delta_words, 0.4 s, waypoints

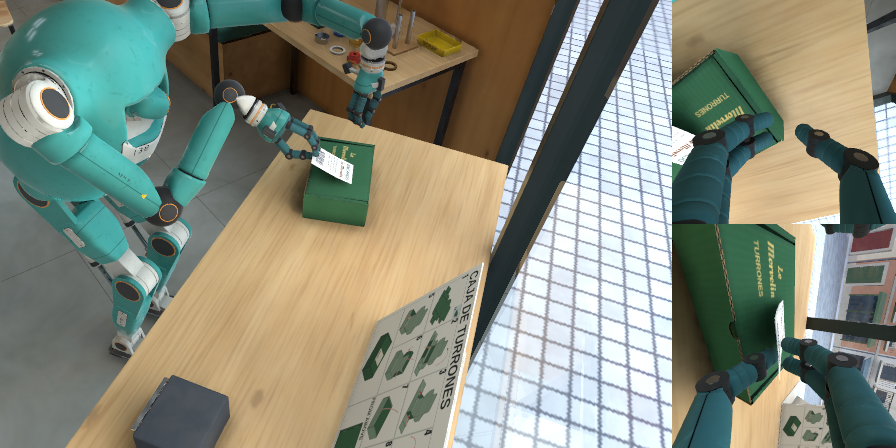R 26 825 1077, 86 48 -15, 48 -87 -3, 3, tips 0 -14 145, 12 5 146, -12 6 146. L 156 820 1230, 0 100 0, 66 0 75, 22, tips 0 20 145, 12 -19 147, -12 -19 147. Base. Camera 959, 7 70 71, 100 -10 0

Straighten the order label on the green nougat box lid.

R left 2 up 1 away 1t500500500i500500500m500500500 L right 0 open 1t500499500i500500500m500500500 B500500500
